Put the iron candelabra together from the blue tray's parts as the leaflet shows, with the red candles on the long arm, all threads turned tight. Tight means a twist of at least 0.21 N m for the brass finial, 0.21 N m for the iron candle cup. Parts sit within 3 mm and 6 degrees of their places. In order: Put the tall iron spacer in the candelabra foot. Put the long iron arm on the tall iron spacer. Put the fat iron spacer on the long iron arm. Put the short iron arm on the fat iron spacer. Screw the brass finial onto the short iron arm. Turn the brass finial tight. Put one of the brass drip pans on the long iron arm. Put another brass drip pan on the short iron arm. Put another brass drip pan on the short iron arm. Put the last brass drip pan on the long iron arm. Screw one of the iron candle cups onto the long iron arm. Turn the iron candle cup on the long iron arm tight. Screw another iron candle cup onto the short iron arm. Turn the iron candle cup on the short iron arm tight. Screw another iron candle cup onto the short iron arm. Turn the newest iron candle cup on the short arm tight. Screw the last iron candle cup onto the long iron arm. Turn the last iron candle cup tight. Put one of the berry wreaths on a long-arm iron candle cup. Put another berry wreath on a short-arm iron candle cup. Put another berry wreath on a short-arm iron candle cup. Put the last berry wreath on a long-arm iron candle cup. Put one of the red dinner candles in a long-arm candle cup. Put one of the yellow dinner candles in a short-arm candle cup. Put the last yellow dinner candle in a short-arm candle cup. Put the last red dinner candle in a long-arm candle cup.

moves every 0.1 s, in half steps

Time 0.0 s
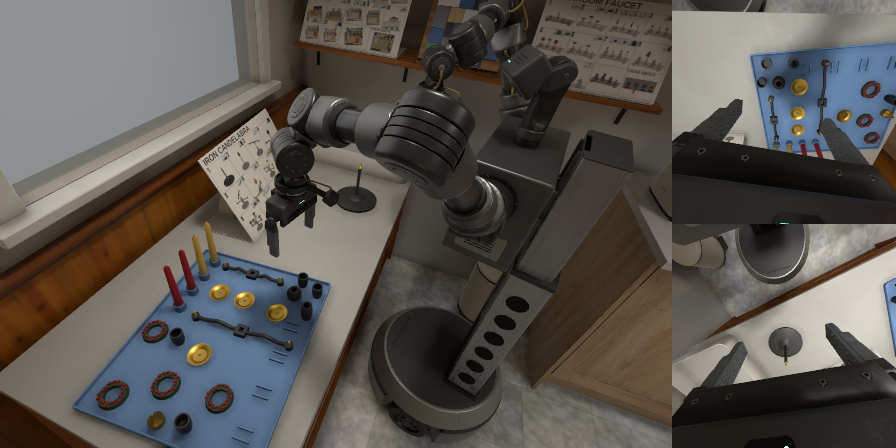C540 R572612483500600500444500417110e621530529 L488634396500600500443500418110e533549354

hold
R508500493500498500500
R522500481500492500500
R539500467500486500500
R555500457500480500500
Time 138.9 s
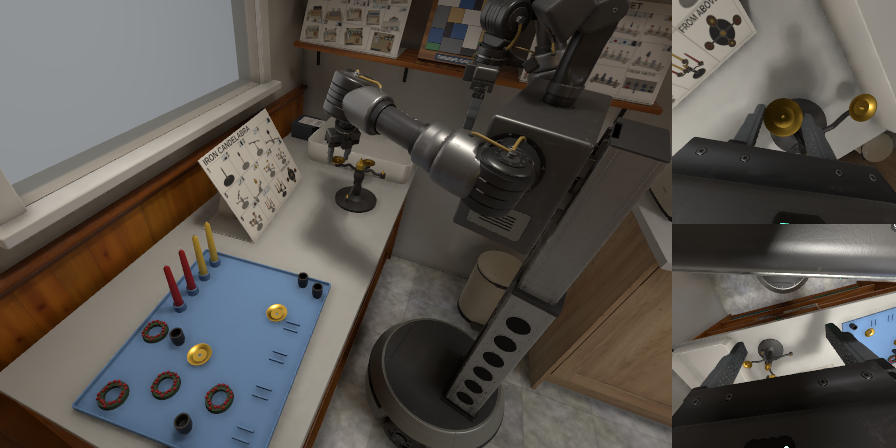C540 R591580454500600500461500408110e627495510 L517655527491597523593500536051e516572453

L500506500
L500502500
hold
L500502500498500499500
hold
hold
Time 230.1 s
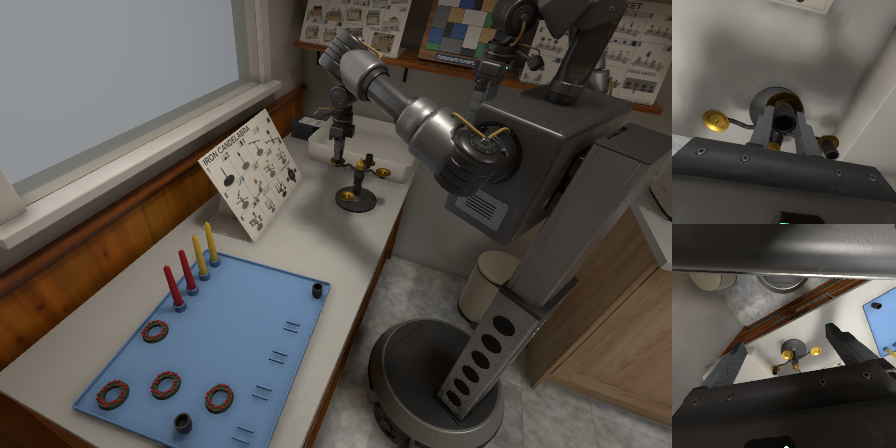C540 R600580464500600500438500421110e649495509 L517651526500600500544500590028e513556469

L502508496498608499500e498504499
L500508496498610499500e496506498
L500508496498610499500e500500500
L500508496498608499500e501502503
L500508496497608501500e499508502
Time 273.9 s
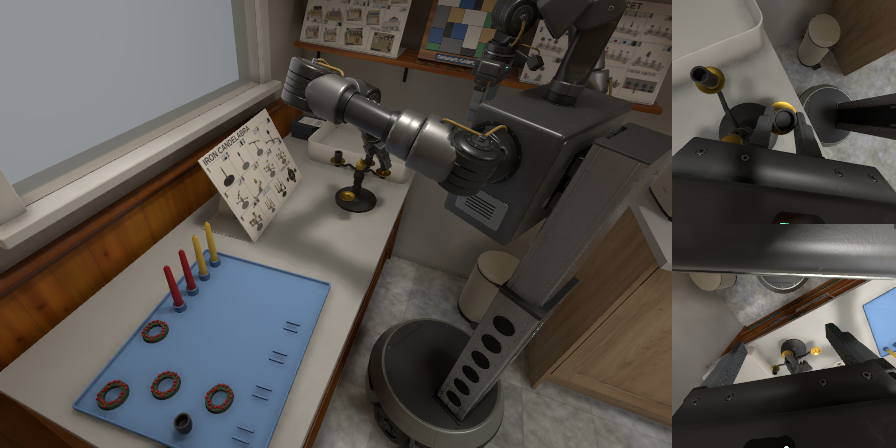C540 R600580464500600500438500421110e649495509 L558648512543587525549500413028e492565448

hold
hold
hold
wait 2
L500500500
L502502501
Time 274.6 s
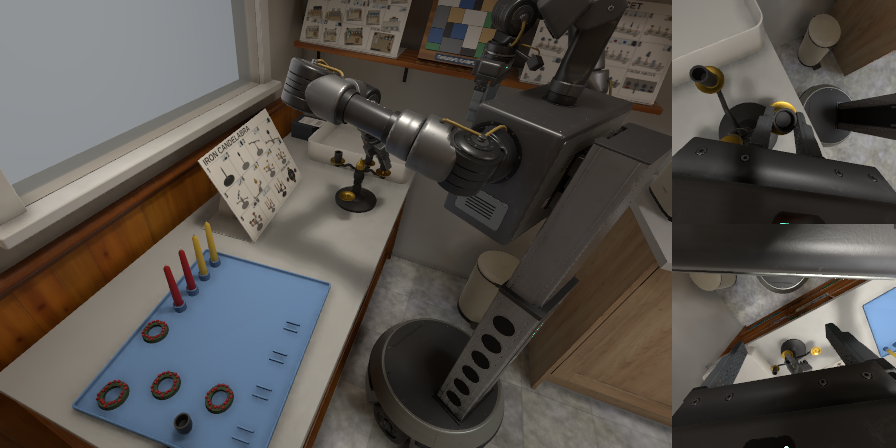C540 R600580464500600500438500421110e649495509 L558649512543587525549500413028e492566448

L503504503
L502508501
L500510500
L500510500
L500510500
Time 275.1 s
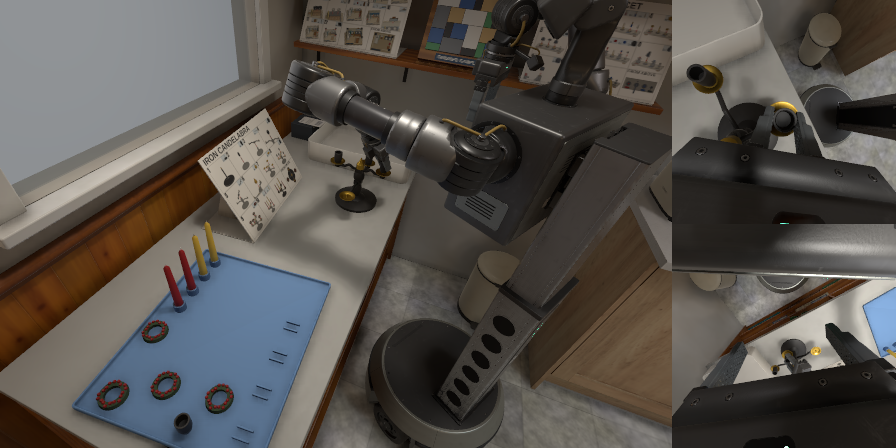C540 R600580464500600500438500421110e649495509 L558651512543587525549500413028e492567449

L500510500
L502508501
hold
L499500502
hold
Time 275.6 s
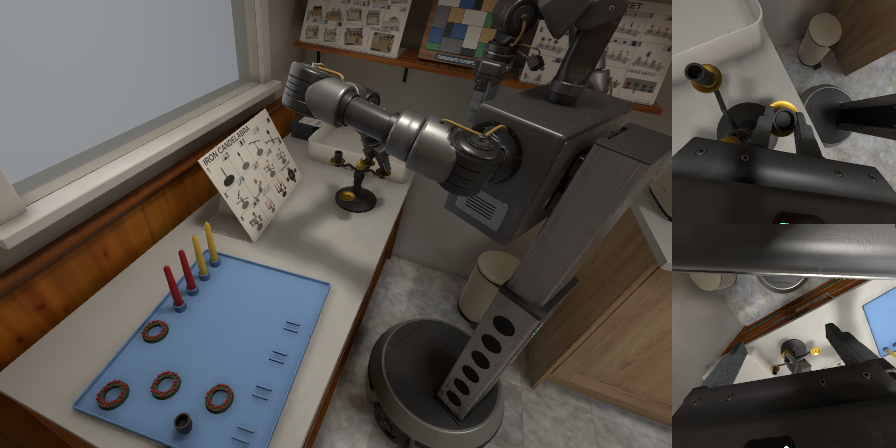C540 R600580464500600500438500421110e649495509 L558651512544587525549500413028e492568449

hold
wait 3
L502500501500500500511
hold
hold
hold
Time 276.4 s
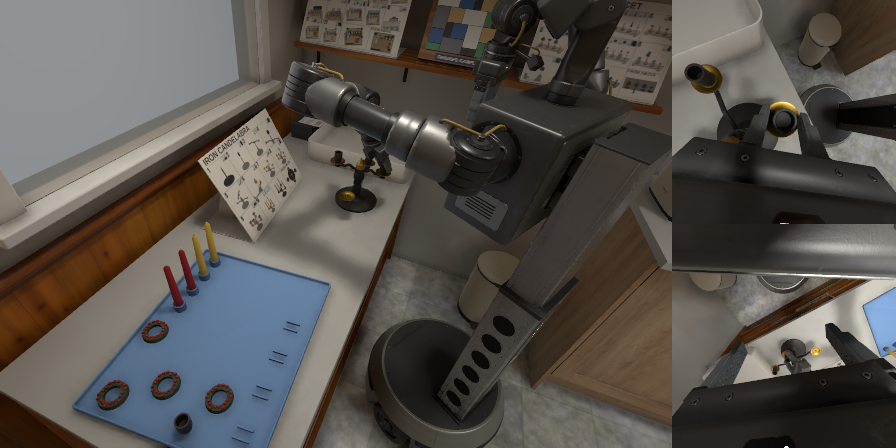C540 R600580464500600500438500421110e649495509 L558651512544587525549500413039e492568449

L500500500499500502500
L498502499493496510500
L498502499486490522500
L498500499482486529500
L500500500480486530500
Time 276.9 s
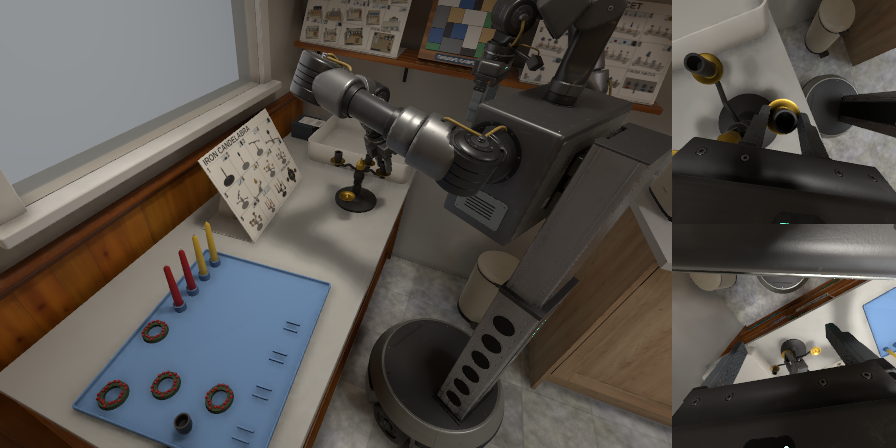C540 R600580464500600500438500421110e649495509 L558652512530593519554500416039e498562456

L498500499480486530500
L496500498478486530500
L497500497479486528500
L497500497479484528497
L499500497483456519500
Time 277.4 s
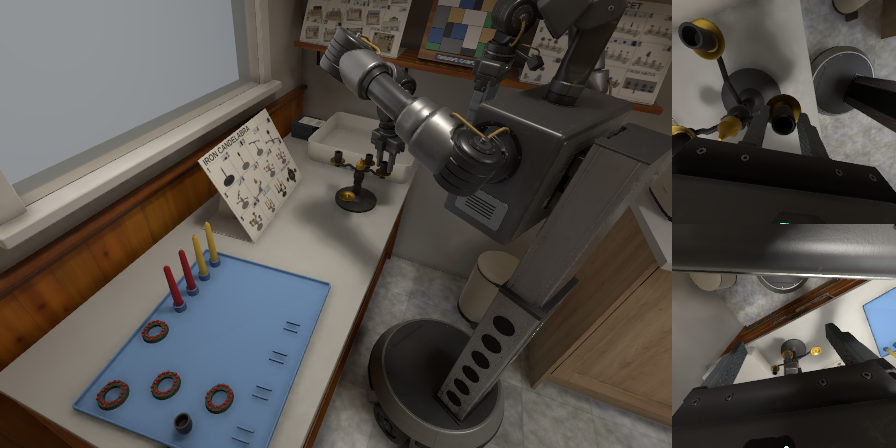C540 R600580464500600500438500421110e649495509 L557652511504600503565500424036e515554471

L500498500492422507500
L500500500497402501500e497512503
L496500498500396500500
L498500499500396500500
L503500499500396500500
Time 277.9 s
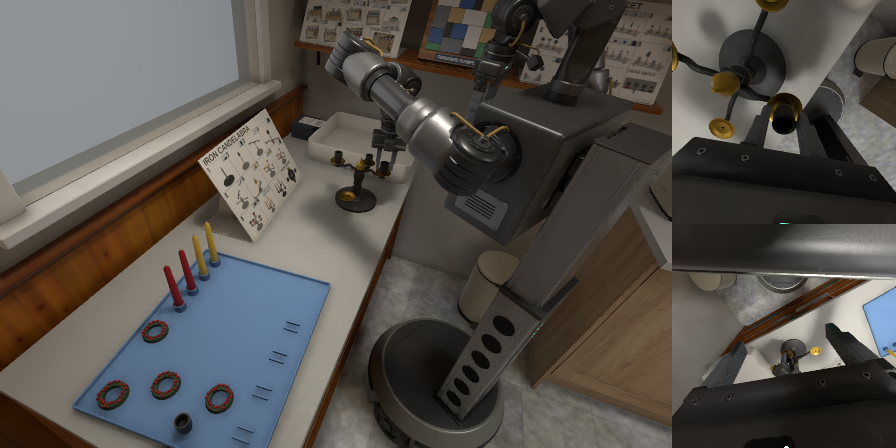C540 R600580464500600500438500421110e649495510 L557652511500600500600500498036e516557473

L502500501500396500500e494516499
L500500500500396500500e503494499
L500500500500396500500
L500498500500396500500
L500500500500396500500e502498501
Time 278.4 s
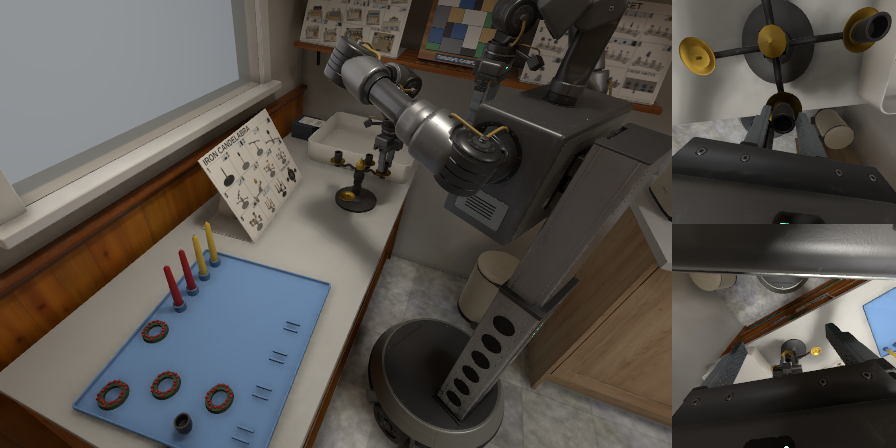C540 R600580464500600500438500421110e649496509 L557652511500600500560500580036e515560473

L500500500500396500500e504486500
L500500500500398500500
L501500498498398499500e501508503
L500500500498398499500e505496502
L500500500500396500500
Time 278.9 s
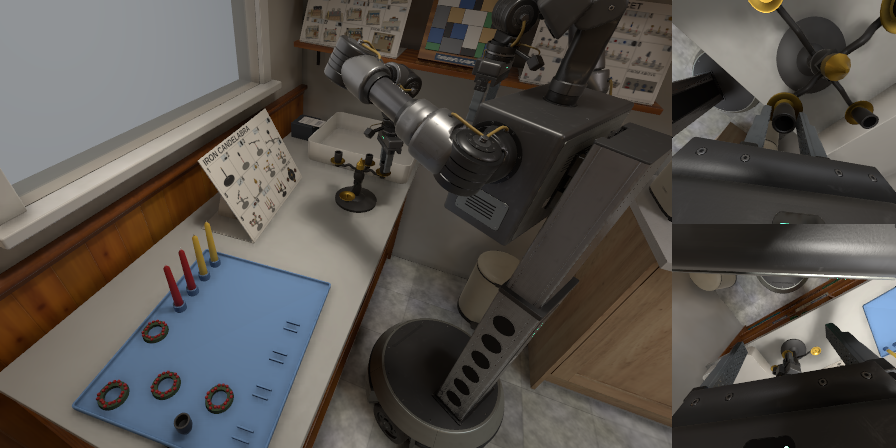C540 R600580464500600500438500421110e649495510 L557652511500600500471500596036e516558473

L500500500500396500500e500500500
L500500500500396500500e503490499
L500498500499396502500
L501500498500398500500
L500500500500410500500
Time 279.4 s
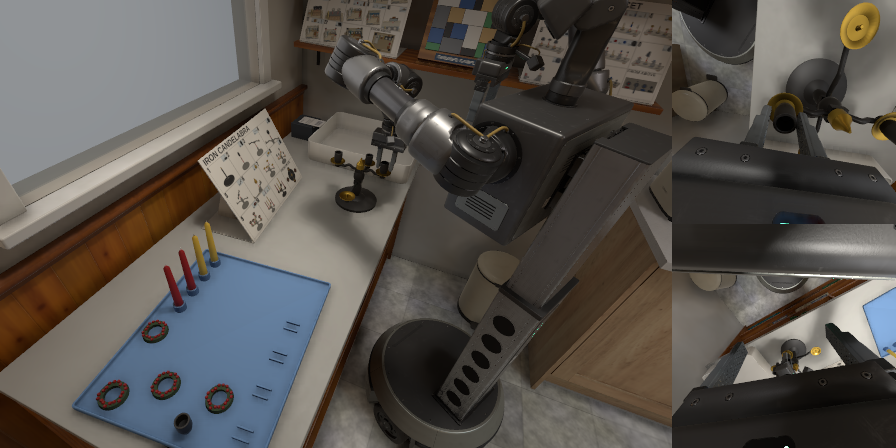C540 R600580464500600500438500421110e649495509 L557652511500600500405500532036e516559473

L500500500500428500482e497508501
L500500500500450500500e505494502
L500500500500468500500e508484501
L503500499500492500500
L503500499500512500500
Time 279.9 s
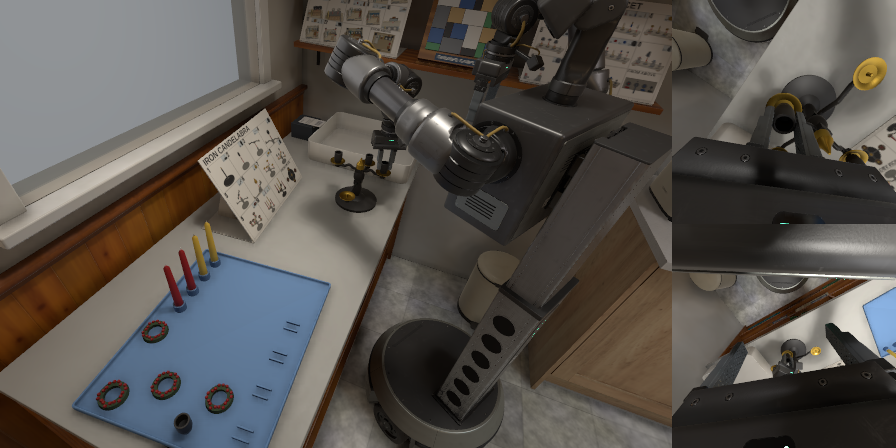C540 R600580464500600500438500421110e649495510 L557652511500600500400500492028e516558473

L502500501500538500500e504488500
L502500501500564500500
L502500501500586500500
L502500501500602500500
L502500501500612500500
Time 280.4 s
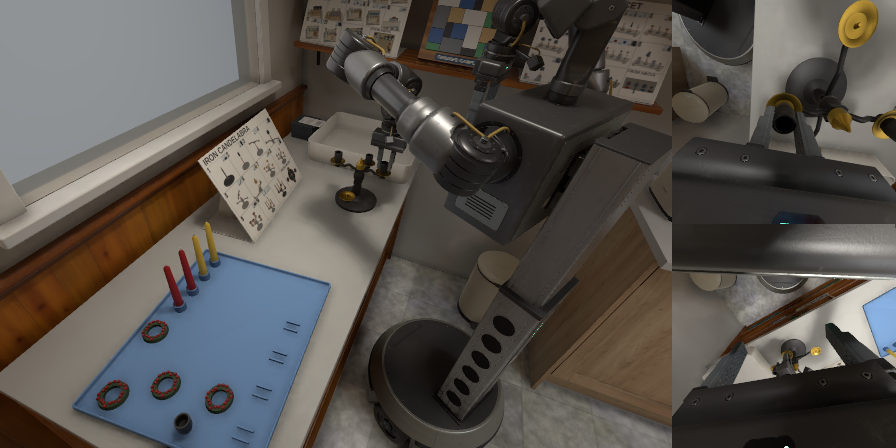C540 R600580464500600500438500421110e649495510 L557652511500600500414500552028e517555473

L502500501500614500500
L502500501500614500500
L502500501500612500500
L502500501500612500500e514480502
L502500501500614500500
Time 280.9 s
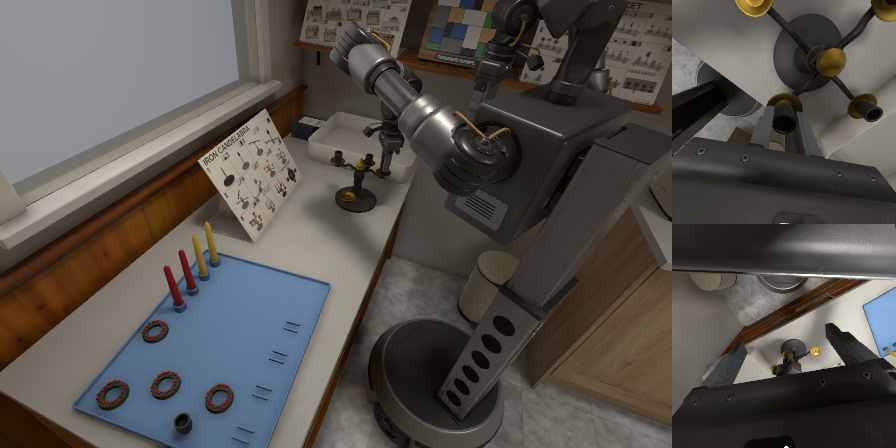C540 R600580464500600500438500421110e649495510 L557652511500600500500500600028e520551473

L502500501500616500500e515476500
L502500501500616500500
L502500501500614500500
L502500501500614500500e519478502
L501500503500614500500
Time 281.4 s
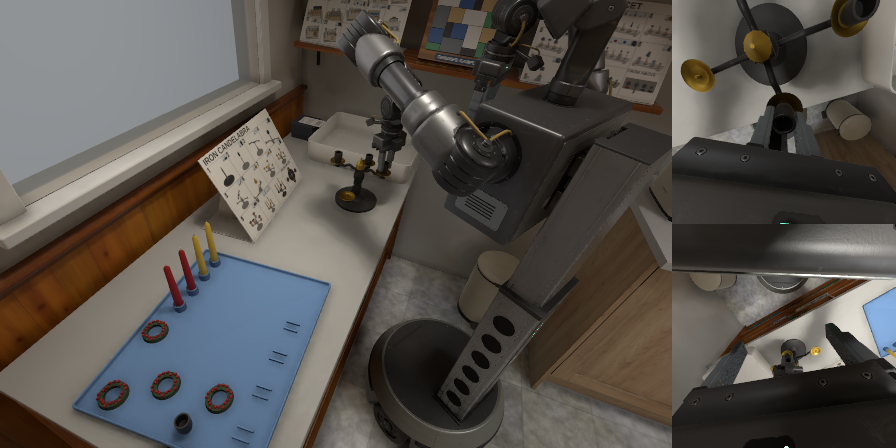C540 R600580464500600500438500421110e649495509 L557652511500600500587500550028e524546473

L501500503500612500500
L501500503500614500500e519480502
L501500503500614500500
L502500501500614500500e506492501
L502500501500614500500e496506500
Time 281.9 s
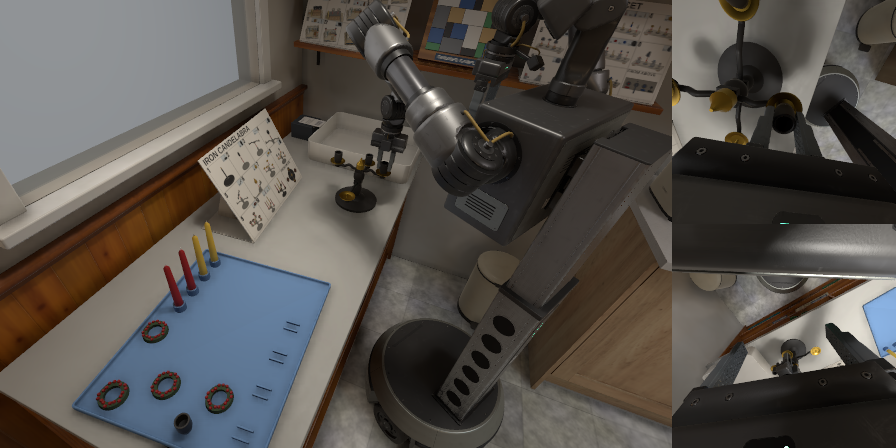C540 R600580464500600500438500421110e649495509 L557652511500600500587500451028e527541473

L502500501500614500500
L504500502500612500500e497504501
L504500502500612500500
L504500502501612498500e496504500
L504500502501616498500
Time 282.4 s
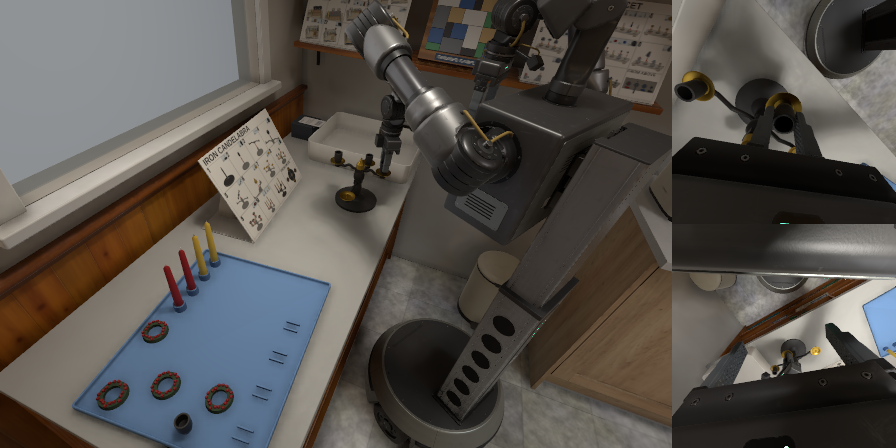C540 R600580464500600500438500421110e649495509 L557652511500600500502500400028e527542473

L504500502501612498500
L504500502500598500500
L502500501500580500500
L502500501501548498500
hold
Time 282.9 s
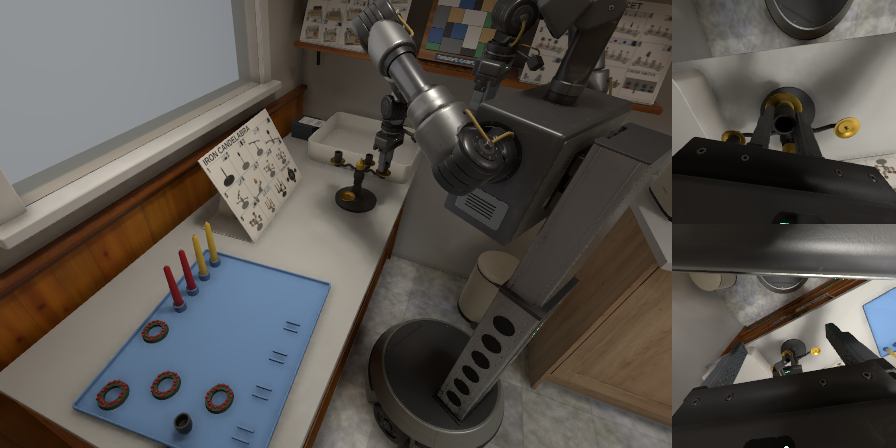C540 R600580464500600500438500421110e649495510 L557652511500600500431500427028e530539474

hold
L502500501500492500510
L502500501500482500508
L502500501501460498500
L502500501500434500500
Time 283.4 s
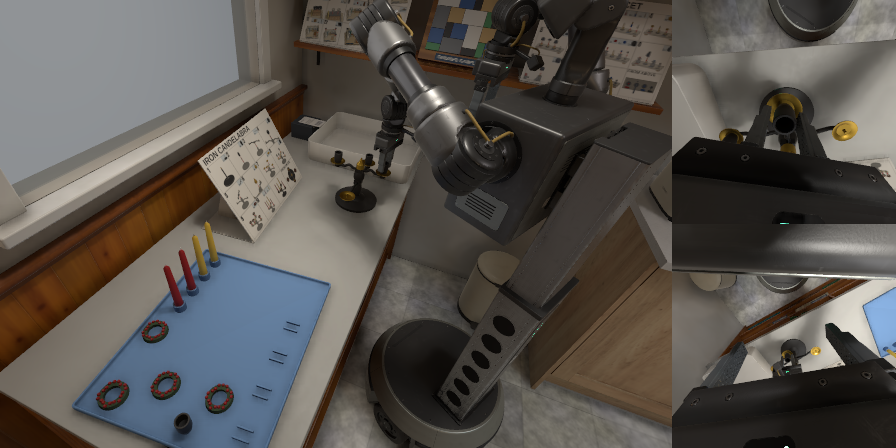C540 R600580464500600500438500421110e649495510 L557652511500600500441500419035e529540474

L500500500500412500500
L499500497500398500500
L499500497500390500500
L500500500500388500500
L500502500500390500500
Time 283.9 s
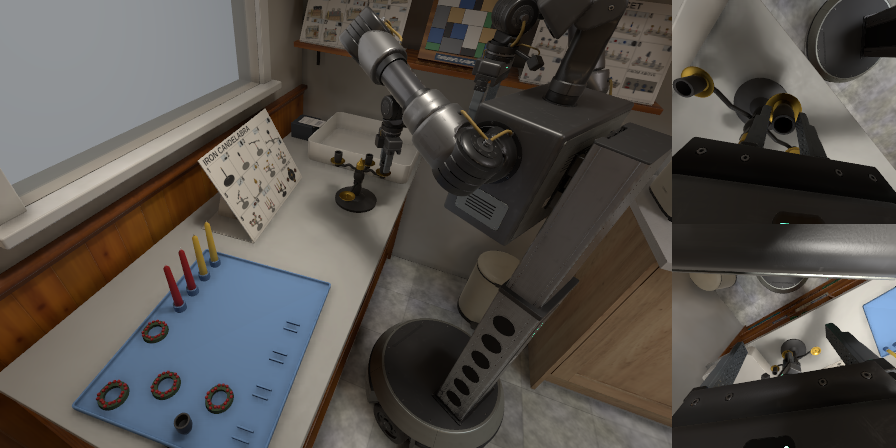C540 R600580464500600500438500421110e649495510 L557652511500600500528500404036e524545473

L500500500500390500500e487518499
L500500500500392500500
L500500500500390500500
L500500500500390500500
L500500500500390500500e491516500
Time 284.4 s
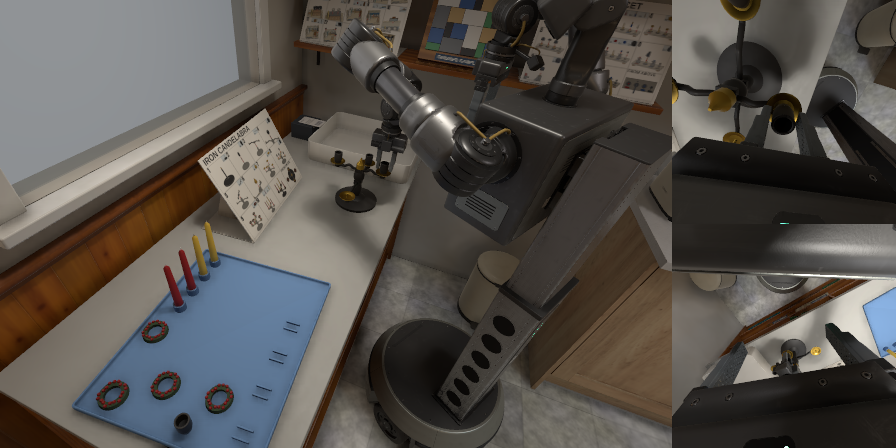C540 R600580464500600500438500421110e649495509 L557652511500600500596500472036e520551473

L500500500500390500500
L500500500500390500500
L502500501500390500500
L500500500498390499500
L500500500498390499500e497518503
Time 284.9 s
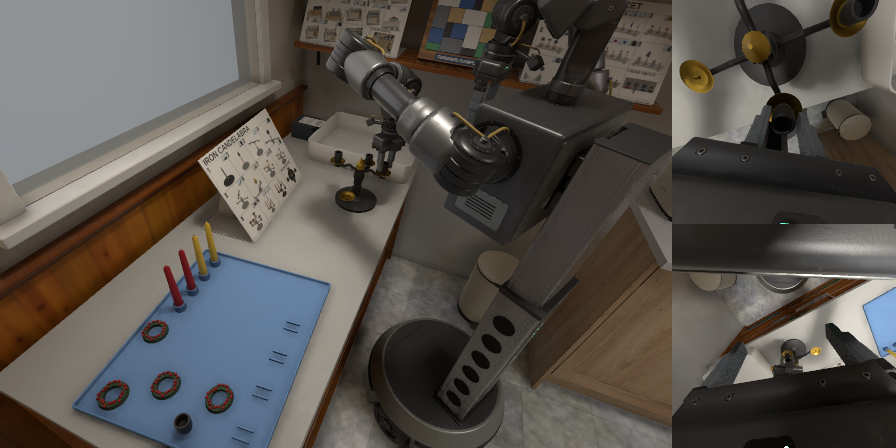C540 R600580464500600500438500421110e649495510 L557652511501600500575500566036e517556473

L500500500499390502500
L500500500499390502500
L501500498500390500500e498504499
L500500500500390500500e503490499
L500498500500390500500
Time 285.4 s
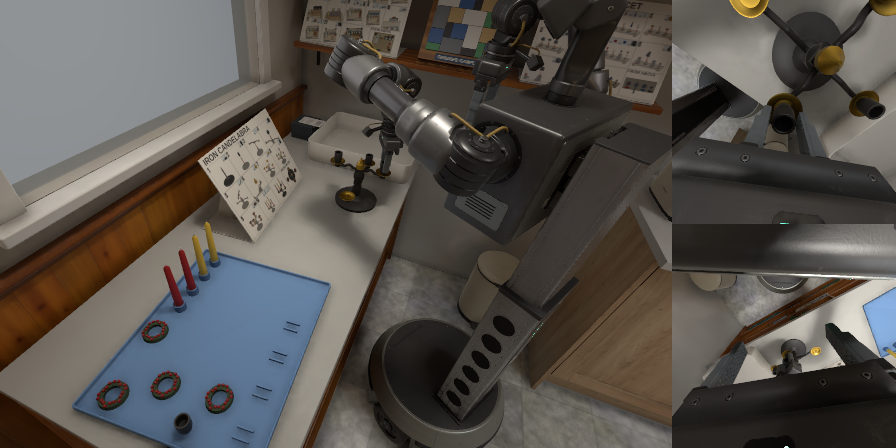C540 R600580464500600500438500421110e649495509 L557652511500600500484500599036e516558473

L500500500500390500500e498500499
L500502500500390500500e502496501
L500500500500390500500
L501500498500392500500e497512501
L500500500500408500500e501492498
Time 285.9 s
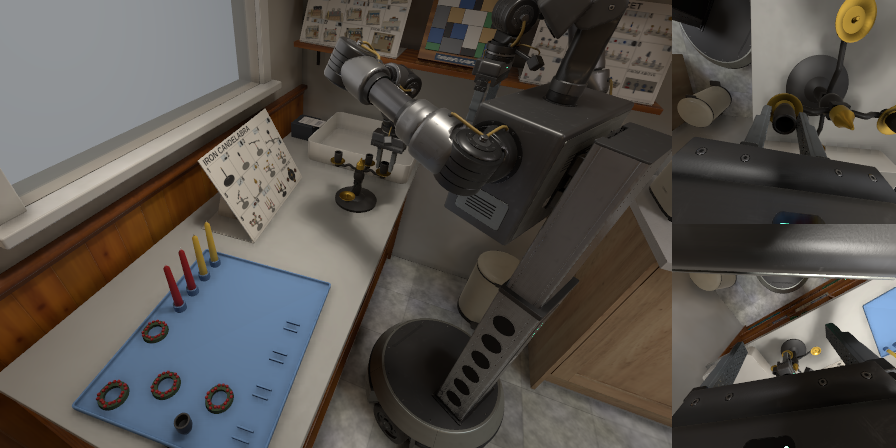C540 R600580464500600500438500421110e649495510 L557652511500600500408500540036e516560473

L500498500500428500483
L500498500500450500500
L500500500498470499500
L502500501498496499500
L502500501500518500500
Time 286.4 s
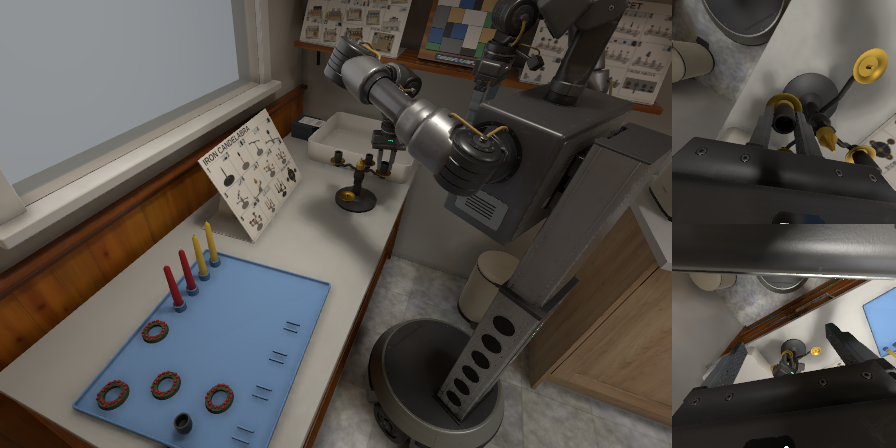C540 R600580464500600500438500421110e649495510 L557652511500600499400500502028e516559473

L502500501500544500500e504488500
L502500501500566500500
L502500501500590500500
L502500501500604500500e509478500
L502500501501614498500
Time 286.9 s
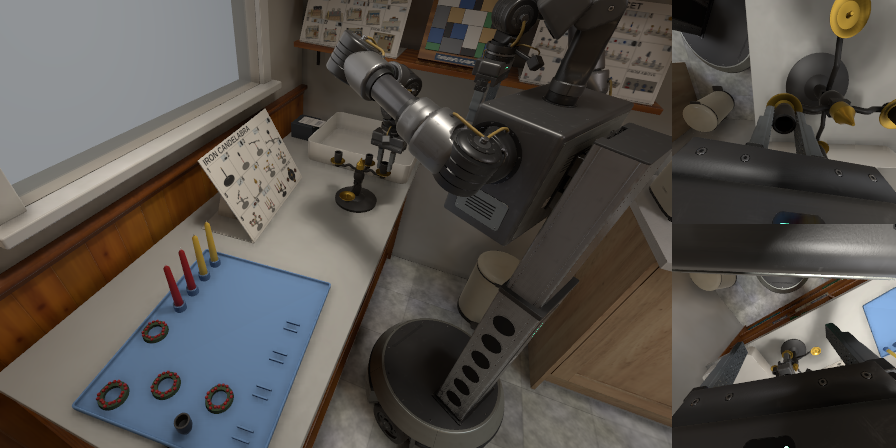C540 R600580464500600500438500421110e649495509 L557652511500600500422500562028e518555473

L502500501500614500500
L502500501500614500500e511478500
L500500500501614498500
L502502501500614500500e512474499
L502502501500614500500
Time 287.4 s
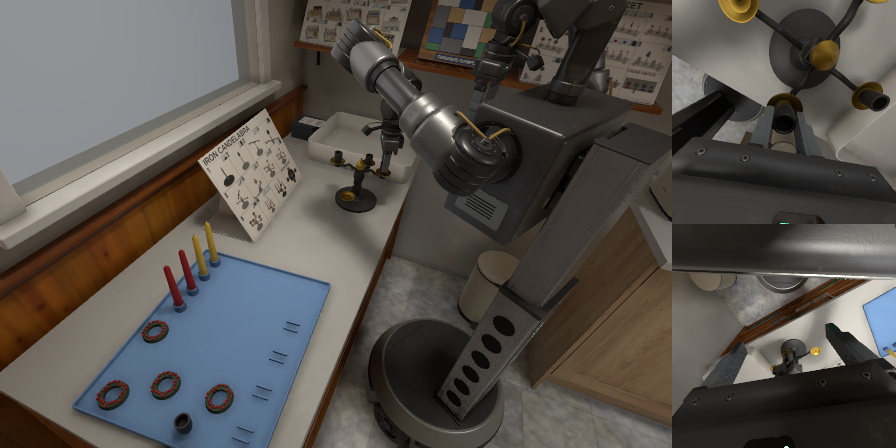C540 R600580464500600500438500421110e649495509 L557652511500600500514500599028e521550473

L502502501500614500500
L502502501500612500500e514482502
L502502501500612500500
L502502501500614500500e517478501
L501502503500614500500
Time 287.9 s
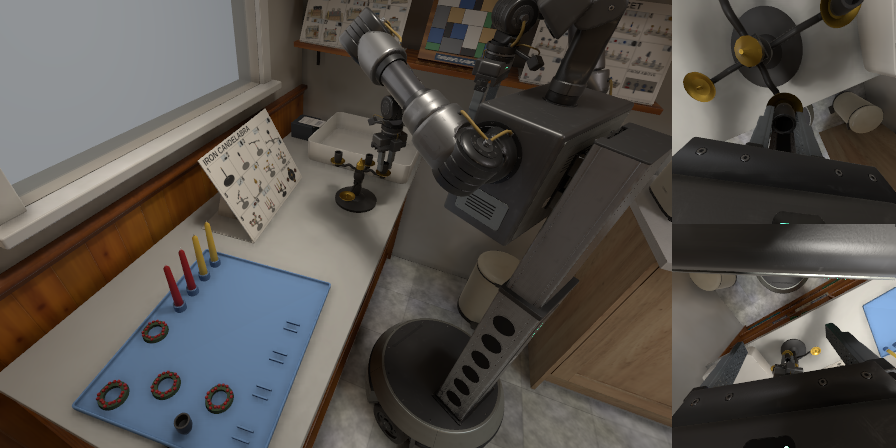C540 R600580464500600500438500421110e649495510 L557652511500600500592500538028e525544473

L501502503500614500500
L501502503501612498500e504494500
L502502501501612498500
L502502501500614500500e498502499
L502502501500614500500
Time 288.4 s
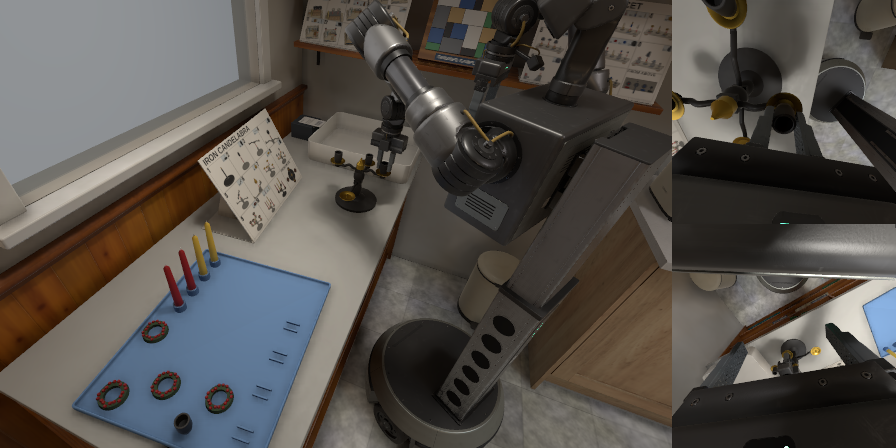C540 R600580464500600500438500421110e649495509 L557652511500600500580500441028e527542474

L502502501501616498500e498502499
L504502502501614498500e494504499
L504502502500614500500
L504502502500612500500e497502501
L502502501500614500500
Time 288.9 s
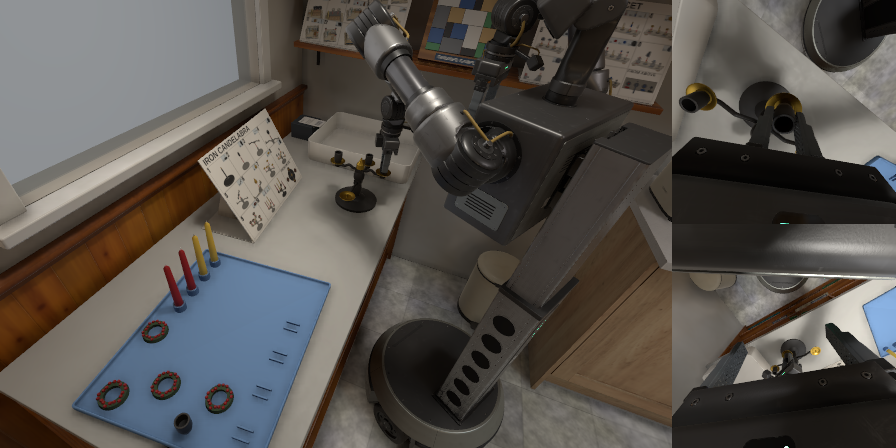C540 R600580464500600500438500421110e649495510 L557652511500600500490500401028e527542474

L502502501500612500500
L502502501500594500500
L502502501500572500500
L502502501500542500500
hold
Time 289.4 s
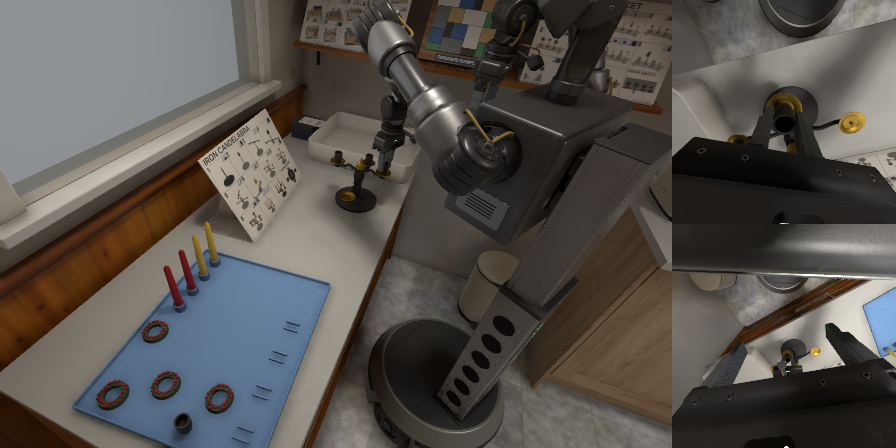C540 R600580464500600500438500421110e649495510 L557652511500600500425500434028e530539474

hold
hold
L500500500500500500500
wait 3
L502500501500492500510
L502502501500480500508
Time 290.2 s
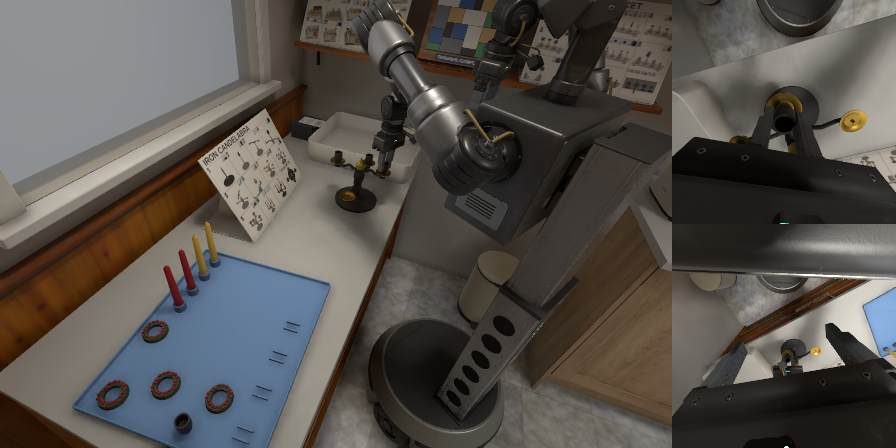C540 R600580464500600500438500421110e649495510 L557652511500600500425500434028e529539474

L503502499500458500500
L503502499500434500500
L500500500500412500500
L500500500500396500500
L500500500500388500500
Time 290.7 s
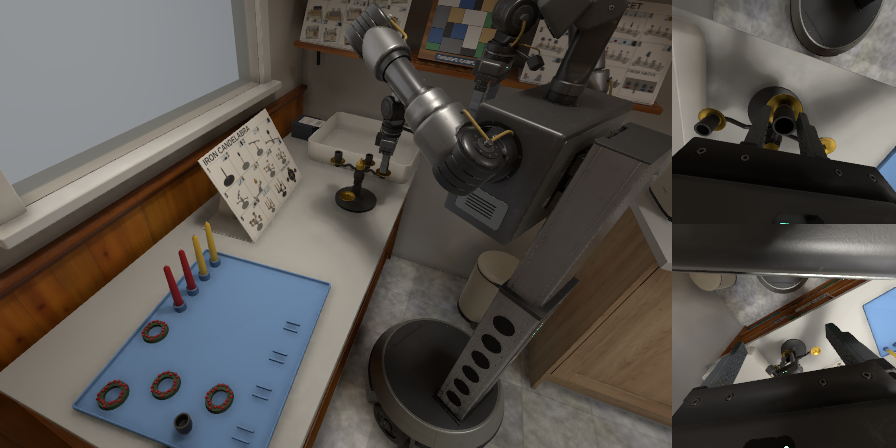C540 R600580464500600500438500421110e649495510 L557652511500600500479500402036e526543474

L500500500500386500500e484516497
L500500500500388500500
L500500500500388500500
L502500501500388500500
L500500500500388500500
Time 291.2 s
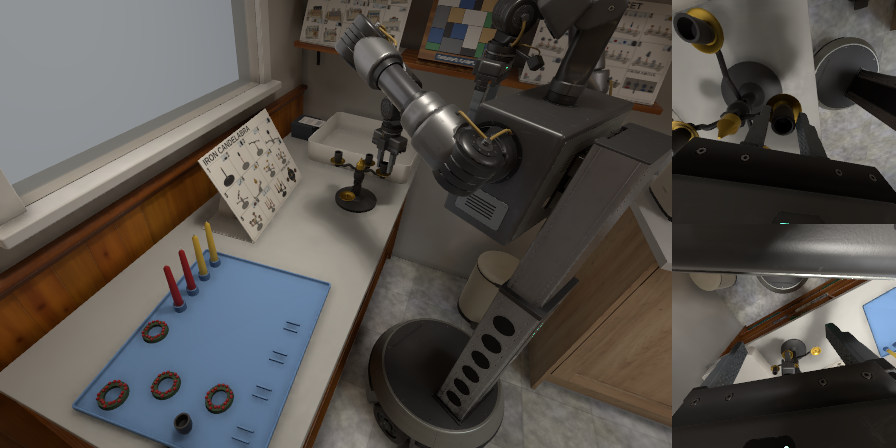C540 R600580464500600500438500421110e649495509 L557652511500600500573500432036e521549473

L500500500500388500500e489516500
L500500500500388500500
L500500500500388500500
L500500500500388500500
L500500500500388500500
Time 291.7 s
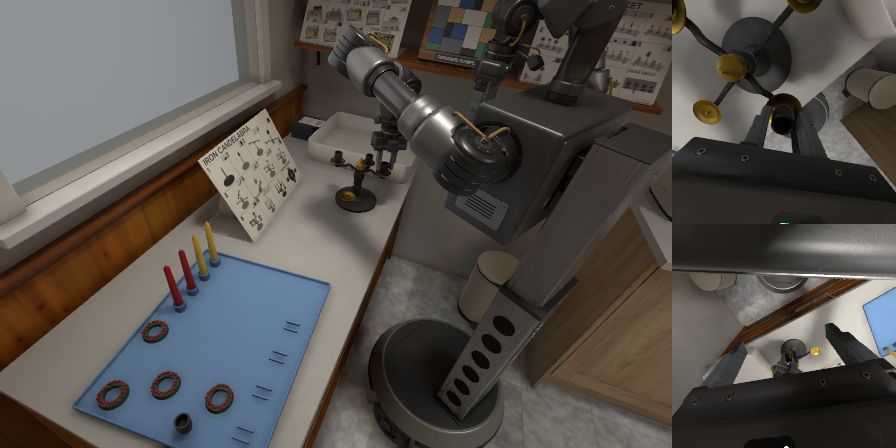C540 R600580464500600500438500421110e649495510 L557652511500600500596500528036e518554473

L500500500499388502500e495516502
L500500500499388502500
L503500499500390500500
L501500498500388500500e492518499
L500500500500386500500e500502500
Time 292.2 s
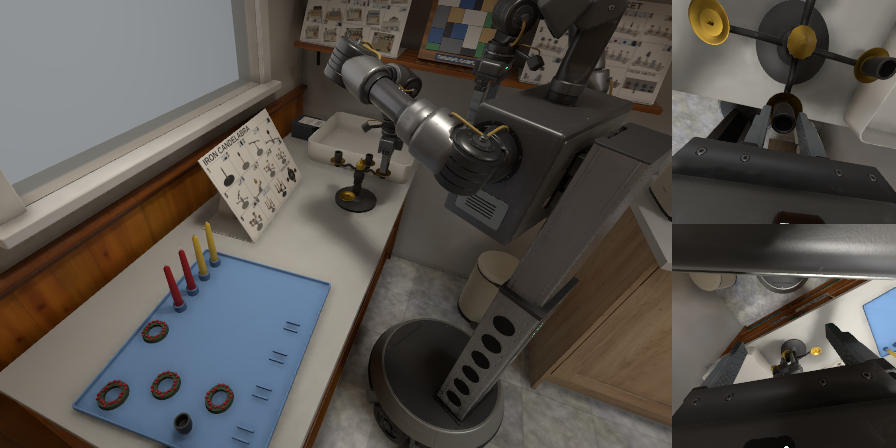C540 R600580464500600500438500421110e649495510 L557652511500600500527500596036e516559473

L499500502500388500500e504494502
L500498500500388500500
L501500498500386500500e500500500
L500500500500388500500e501492498
L500500500500388500500
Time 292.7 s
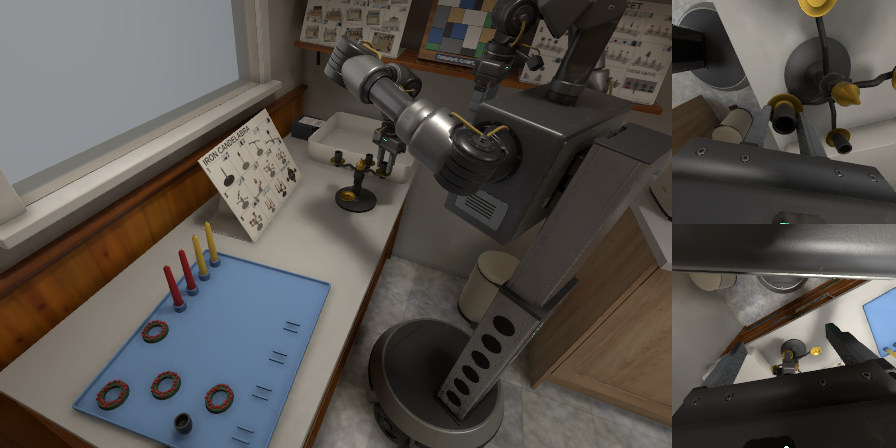C540 R600580464500600500438500421110e649495510 L557652511500600500432500573036e516559473

L500500500498390499500e498500499
L500500500498406499500e501490498
L500498500500428500482
L501500498500450500500
L500500500500470500500
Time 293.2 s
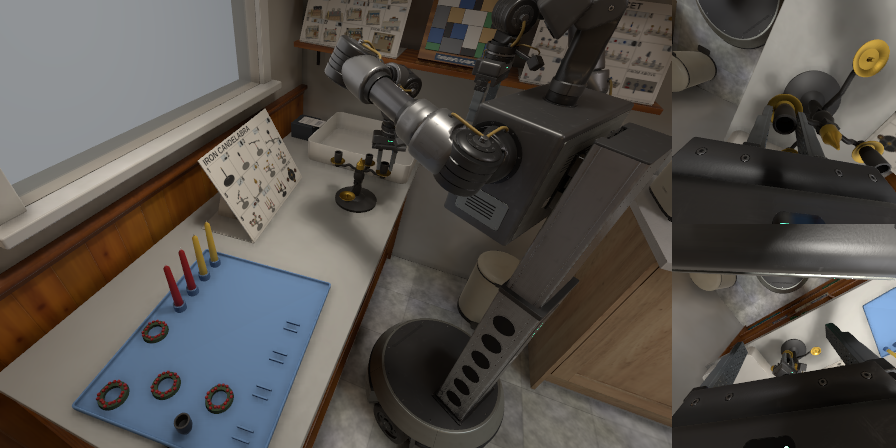C540 R600580464500600500438500421110e649495510 L557652511500600500400500505028e516559473

L502500501500494500500
L502500501500518500500
L502500501500544500500
L502500501500566500500e506484501
L502500501500590500500
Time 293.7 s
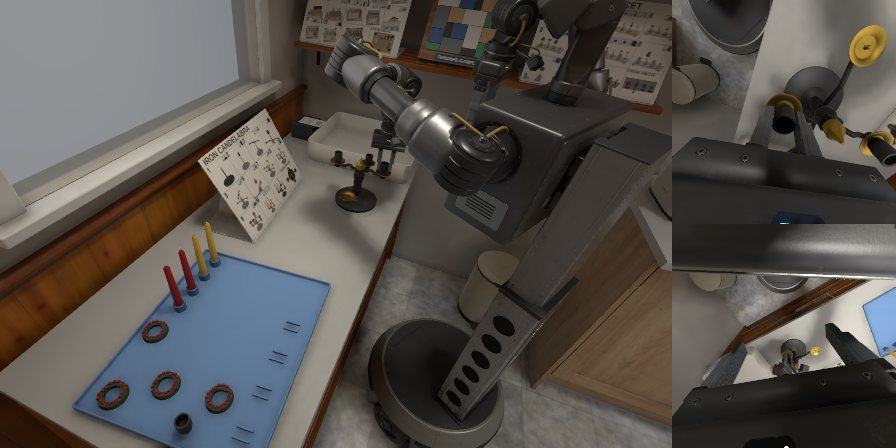C540 R600580464500600500438500421110e649495510 L557652511500600500404500528028e517558473

L502500501500608500500
L502500501501612498500e511480500
L502500501501612498500
L502502501500612500500
L502502501500612500500e513478501
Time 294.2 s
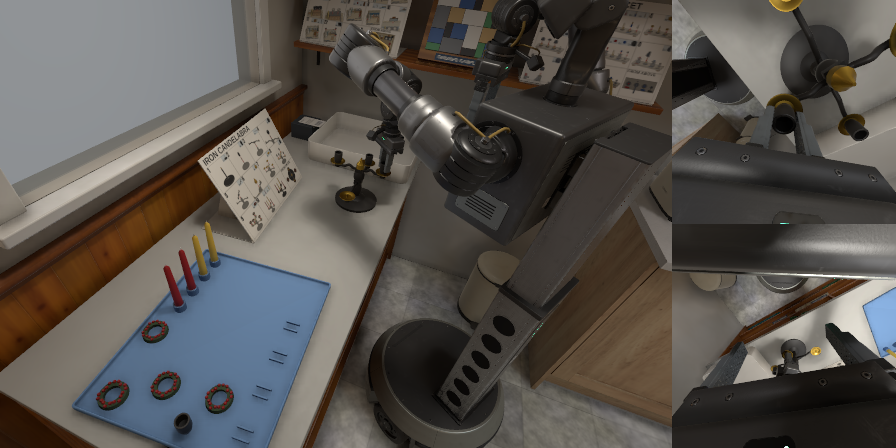C540 R600580464500600500438500421110e649495510 L557652511500600500472500596028e519553473

L502502501500614500500
L502502501500616500500
L502502501500614500500e513478499
L502502501500614500500
L502502501500614500500
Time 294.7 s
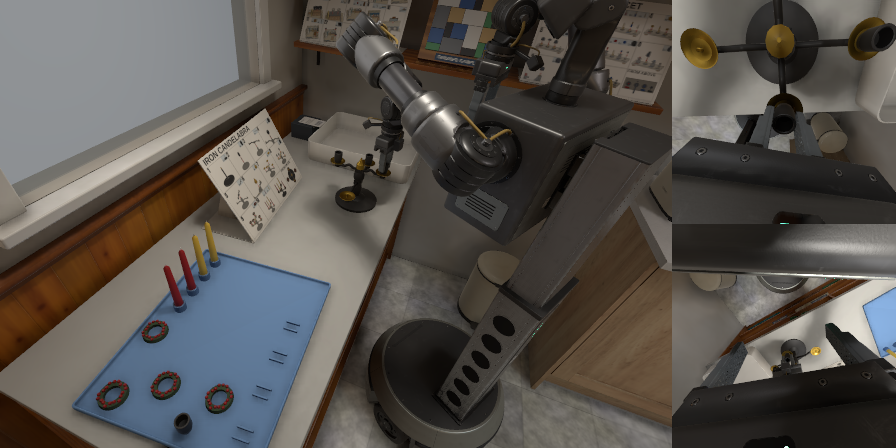C540 R600580464500600500438500421110e649495510 L557652511500600500569500572028e523547473

L502502501500614500500e517478501
L502502501500614500500
L502502501500614500500
L502502501500616500500e504496502
L502502501500614500500
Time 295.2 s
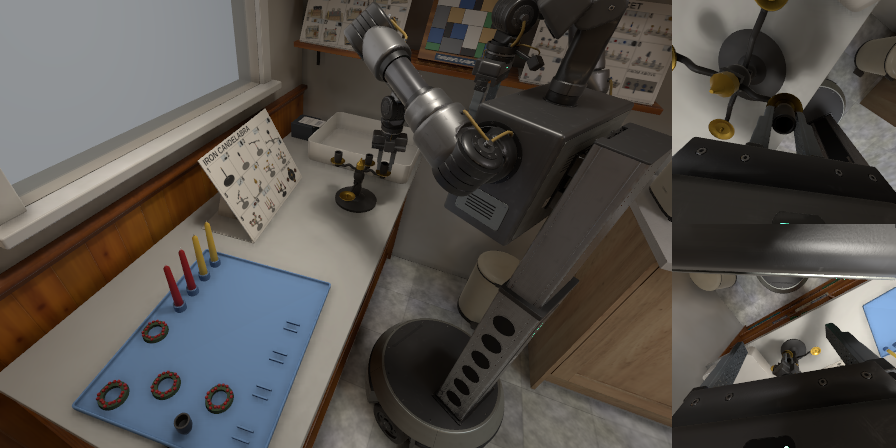C540 R600580464500600500438500421110e649495510 L557652511500600500597500478028e526543474

L502502501500614500500e500500500
L502502501500612500500e498504499
L502502501500614500500
L502502501500612500500e499502502
L502502501500614500500
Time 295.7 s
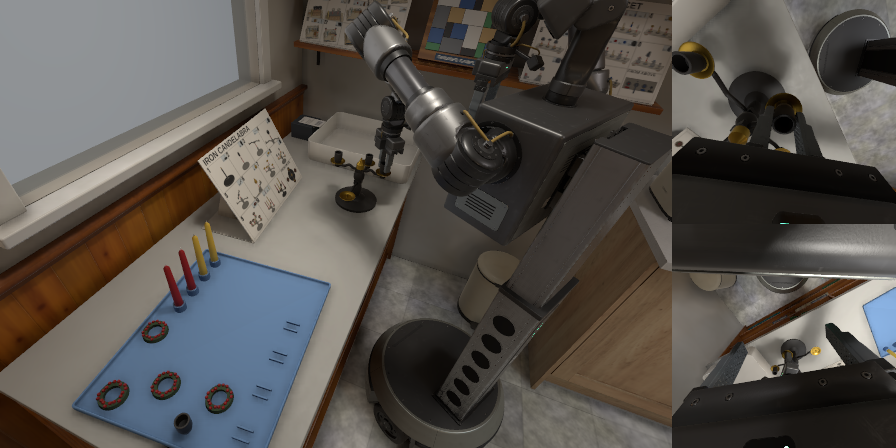C540 R600580464500600500438500421110e649495510 L557652511500600500531500405028e527542474

L502502501500616500500e497504501
L502502501500614500500
L502502501500610500500
L502502501500594500500
L502502501500574500500
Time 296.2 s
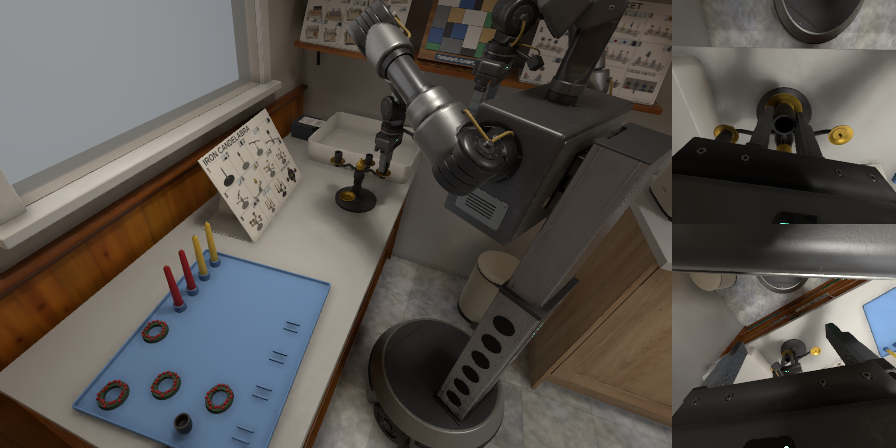C540 R600580464500600500438500421110e649495510 L557652511500600500438500422028e528541474

L502502501500542500500
hold
hold
hold
L500500500500500500500
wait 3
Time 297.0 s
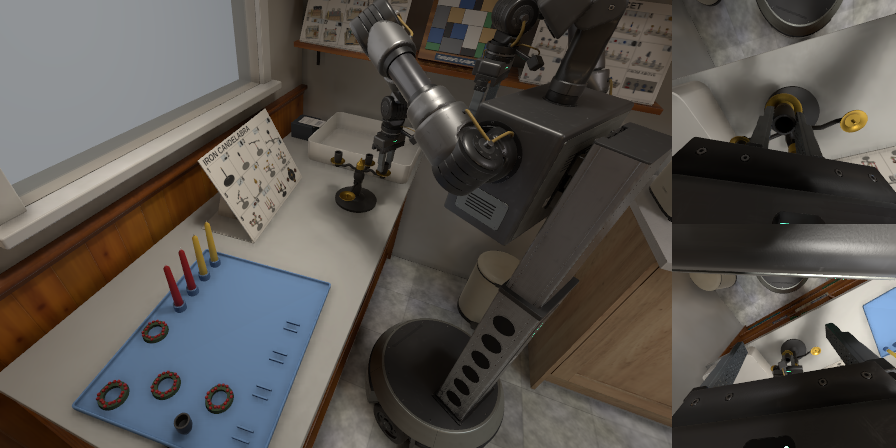C540 R600580464500600500438500421110e649495510 L557652511500600500424500435028e529540474

L500500500500500500500
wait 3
L502500501500492500510
L502502501500480500508
L502502501500456500500
L500500500500434500500
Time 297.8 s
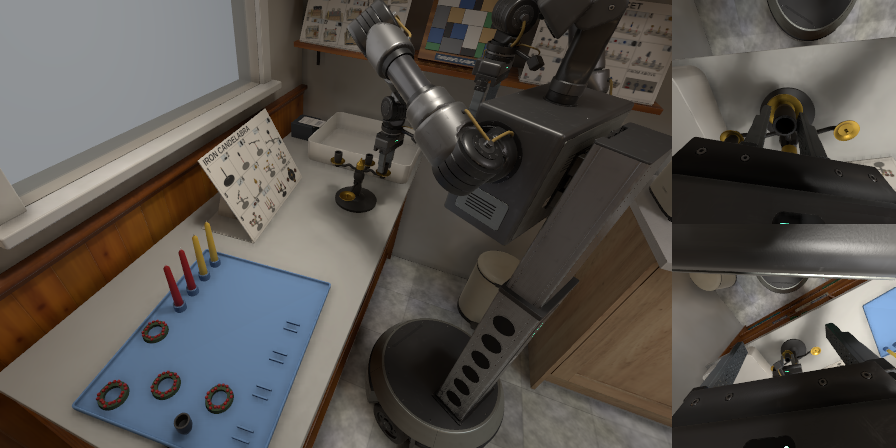C540 R600580464500600500438500421110e649495510 L557653511500600500440500420036e528541474

L500500500500412500500
L500500500500396500500
L500500500500390500500e483518499
L500500500500388500500
L500500500500386500500
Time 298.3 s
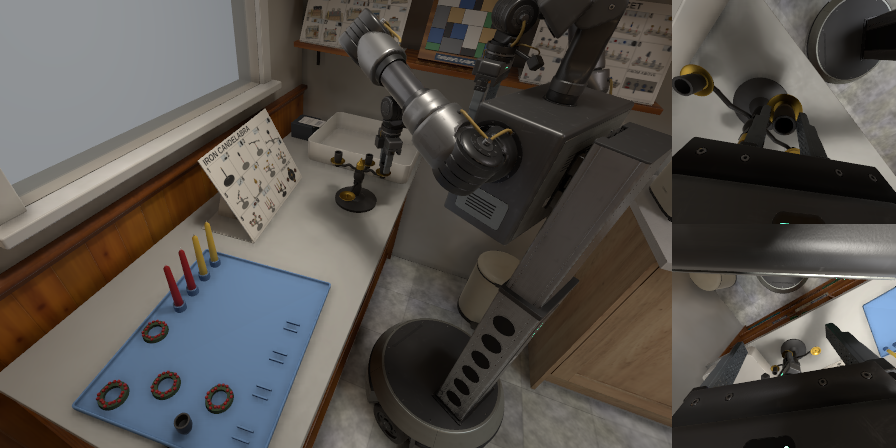C540 R600580464500600500438500421110e649495510 L557653511500600500531500405036e524546474

L501500498500388500500
L500500500500388500500e487516499
L500500500500388500500
L500500500500388500500
L502500501500388500500
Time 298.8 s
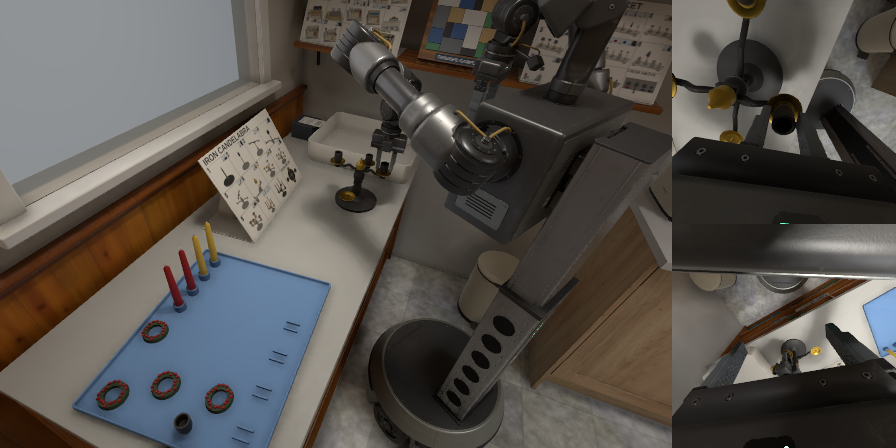C540 R600580464500600500438500421110e648495510 L557653511500600500597500477036e520551473

L500500500500390500500
L500500500499388502500e493518501
L501502498499388502500
L503500499500388500500
L500500500500386500500e490518498
